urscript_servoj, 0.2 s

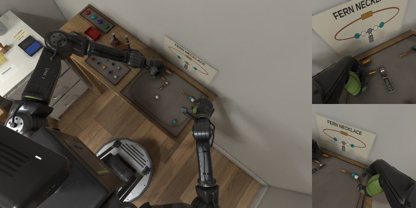R joints 46 45 -46 106 44 -59 55, 563 -155 959, 14 38 -91, 99 0 15, 14, tips 15 26 124, 15 67 125, 6 43 75, -10 40 66, -22 39 60. L joints 96 31 -119 86 70 -33 75, 593 93 906, -8 -32 -94, -100 3 7, 0, tips 18 -38 106, 19 -51 107, 7 -44 65, -10 -41 58, -21 -40 52. Torso joints 440. Base. Camera 244 -186 1795, 23 20 -95, 65 -76 -1
servoj([0.8097, 0.7857, -0.8109, 1.8478, 0.7627, -1.0373, 0.9529]) # right
rq_move(217) # right
set_thumb([0.015, 0.026, 0.124]) # right
set_index([0.015, 0.067, 0.125]) # right
set_middle([0.006, 0.043, 0.075]) # right
set_ring([-0.010, 0.040, 0.066]) # right
set_little([-0.022, 0.039, 0.060]) # right
servoj([1.6690, 0.5493, -2.0717, 1.4975, 1.2218, -0.5735, 1.3172]) # left
rq_move(255) # left
set_thumb([0.018, -0.038, 0.106]) # left
set_index([0.019, -0.051, 0.107]) # left
set_middle([0.007, -0.044, 0.065]) # left
set_ring([-0.010, -0.041, 0.058]) # left
set_little([-0.021, -0.040, 0.052]) # left
set_torso([0.440])
set_base([0.000, 0.000, 0.0000])

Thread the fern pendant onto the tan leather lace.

servoj([0.8060, 0.7862, -0.8167, 1.8444, 0.7582, -1.0283, 0.9547]) # right
rq_move(216) # right
set_middle([0.006, 0.044, 0.074]) # right
set_ring([-0.010, 0.040, 0.067]) # right
set_little([-0.021, 0.039, 0.060]) # right
servoj([1.6343, 0.5781, -2.0568, 1.4394, 1.4743, -0.4558, 1.0146]) # left
set_thumb([0.018, -0.041, 0.104]) # left
set_index([0.019, -0.048, 0.106]) # left
set_middle([0.007, -0.044, 0.066]) # left
set_ring([-0.011, -0.042, 0.059]) # left
set_little([-0.021, -0.041, 0.054]) # left
set_torso([0.444])
set_base([0.000, 0.000, -0.0001])
